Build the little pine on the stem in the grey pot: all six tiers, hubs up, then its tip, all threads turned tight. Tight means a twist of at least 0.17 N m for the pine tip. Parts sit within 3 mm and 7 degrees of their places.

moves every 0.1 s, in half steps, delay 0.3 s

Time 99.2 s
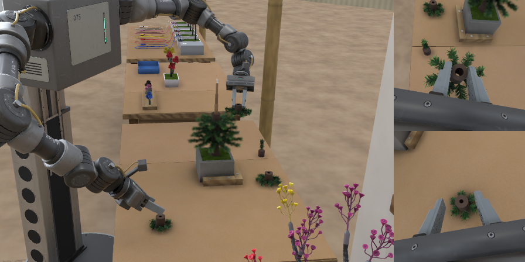C523 R474685540563567538552500415050e396595482 L542660687489567427401500515027e496577756

L481408445e501468502
L481408441
L478412436
L476416434
L473422429
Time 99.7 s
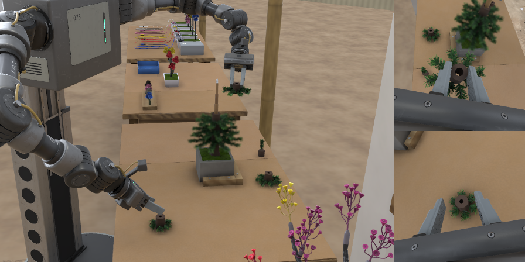C523 R474685540563567538552500415050e396594482 L538634674489567427401500515027e493569759

L471426424
L469434421
L466438417
L462450409e535472453
L461464407e537474446
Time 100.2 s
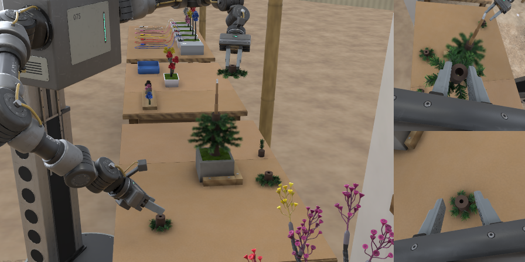C523 R474685540563567538552500415050e396594482 L532612655489568427401500515027e498563755

L459484406e539484440
L460500411e539494440
L470516434e529504452
L481522462e518510472
L492516485e507508488
